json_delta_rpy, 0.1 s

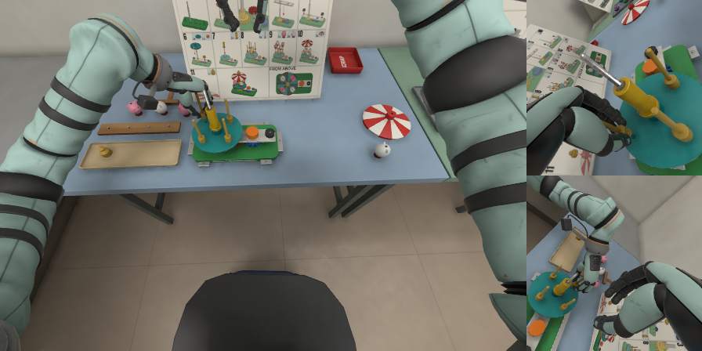R 575 37 285, -1 1 -100, 27 96 0, 26, tips 13 20 105, 20 59 106, 6 59 106. L 573 164 96, 0 1 -100, -62 79 1, 8, tips 13 -29 104, 20 -50 106, 5 -49 106. Base. Head 1 46. Camera 214 2 439, 47 1 -89, 2 -100 0

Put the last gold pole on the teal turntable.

{"left": {"grip": 0.00}}
